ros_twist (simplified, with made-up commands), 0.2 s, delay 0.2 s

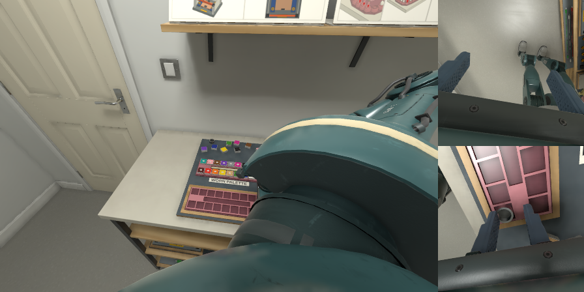R 153 -390 56, 0 0 -100, 49 -87 0, 35. L 347 350 357, 0 0 -100, 0 -100 0, 110. Base. Head -52 41. Camera 81 -66 590, 47 -59 -66, -78 -62 0

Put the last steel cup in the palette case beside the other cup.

right_twist: {linear: {x: 0.203, y: -0.100, z: 0.002}, angular: {x: 0.00, y: -0.09, z: -0.26}}
right_gripper: {position: 0.035}
left_twist: {linear: {x: 0.000, y: 0.000, z: 0.000}, angular: {x: 0.00, y: 0.00, z: 0.00}}
left_gripper: {position: 0.110}
cmd_vel: {linear: {x: 0.000, y: 0.000}, angular: {z: 0.00}}
head: {pan: 0.00, tilt: 0.00}
